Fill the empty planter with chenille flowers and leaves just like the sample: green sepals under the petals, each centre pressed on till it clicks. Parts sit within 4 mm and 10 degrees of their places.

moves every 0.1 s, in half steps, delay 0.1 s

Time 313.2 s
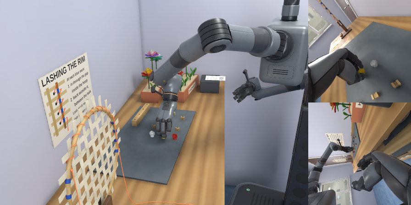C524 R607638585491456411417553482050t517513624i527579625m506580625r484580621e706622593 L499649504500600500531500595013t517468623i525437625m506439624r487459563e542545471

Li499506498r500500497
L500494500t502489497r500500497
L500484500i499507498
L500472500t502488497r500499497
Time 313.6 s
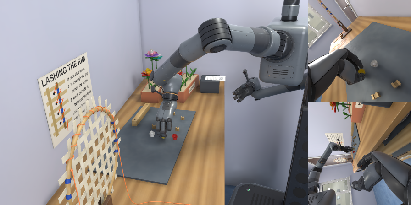C524 R606638585491456411417553482050t517513624i527579625m506580625r484580621e706622593 L499648504500600500531500595013t517468623i525438624m506440624r487459559e543544471

L500460500502502499500m500505498
L500454513501514497500t501487496i499508498m500506498
L498454534501528497500r500499499
L501456561501536497500
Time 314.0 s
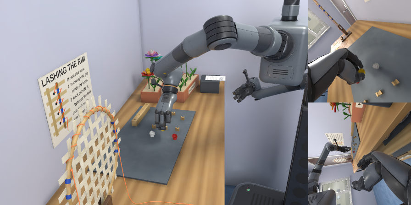C524 R607638585491456411417553482050t517513624i527579625m506580625r484580621e706622593 L499638507501600501541499591013t517468623i525438625m506440624r487458557e546541467

L505454587501538497500t502487496e491476524
L510452602501538497500t502486496e484474541
L514456607501534497500
L515458606502530499500i499509497
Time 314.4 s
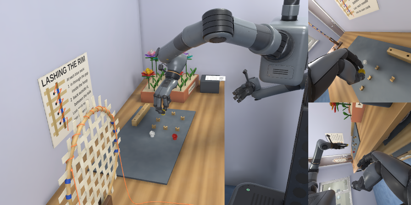C524 R607638585491456411417553482050t517513624i527579625m506580625r484580621e706622593 L500629525503600501562497578013t517468623i525438625m506440624r486458557e545537472

L517460606502528499500
L519462605502526499500
L517462606504526499500
L520462607504524499500e487482565
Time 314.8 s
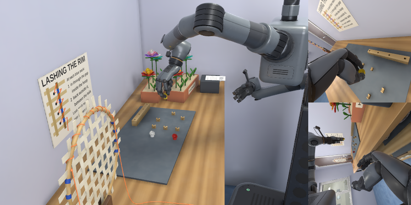C524 R607638585491456411417553482050t517513624i527579625m506580625r484580621e706622593 L504620552504600502579496561012t517468623i525438625m506440624r486458557e539533487

L522464606502524499500e490482573
L522466606502524499500
L524468606502524499500
L526468607503524501500
